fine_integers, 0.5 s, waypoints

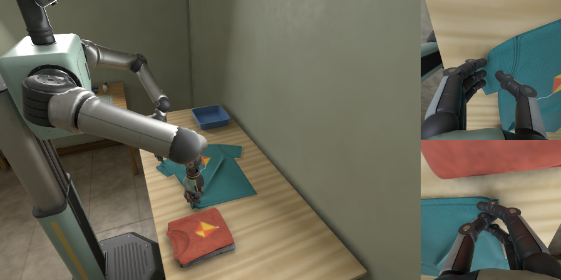R 453 -166 50, 0 0 -100, -100 0 0, 0, tips 0 4 143, 23 -14 139, 0 15 151, -23 -13 139. L 385 175 60, 1 0 -100, 100 0 1, 15, tips 0 17 145, 23 -16 147, 0 -16 147, -23 -16 147. Base. Camera 258 -895 897, 29 77 -57, 94 -35 0
45335,-16579,4952,-22177,22245,-83,0,0,443,14279,2303,-1396,13878,0,1504,15139,-2303,-1312,13948,38452,17530,6014,22192,22188,135,1540,0,1731,14513,2303,-1608,14686,0,-1579,14676,-2303,-1591,14681,0,0,0

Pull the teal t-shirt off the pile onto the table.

45343,-16577,4949,-22175,22244,-83,0,0,2472,12658,2303,-1366,13878,0,-1702,13694,-2303,-1356,13920,38685,16920,5160,22183,22191,129,2261,0,2163,14516,2303,-1971,14689,0,-2028,14693,-2303,-1965,14684,-11,-5,-2
